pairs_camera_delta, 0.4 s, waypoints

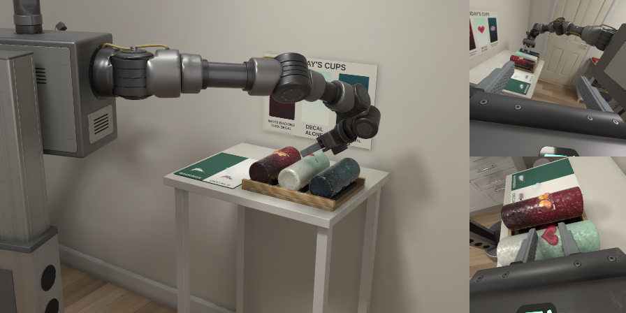R 220 -17 1779, -69 38 61, 56 -25 79, 37. L -458 -307 1877, 88 22 -42, -47 25 -85, 110. Base. Camera 640, 1 -95 -31

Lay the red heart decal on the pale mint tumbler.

R: position x=+2 y=+9 z=+2 rotation rx=-0.2 ry=+0.8 rz=+0.2 grip=-2 | L: position x=+0 y=+0 z=+0 | base forward=-1 left=+0 turn_left=+0.0
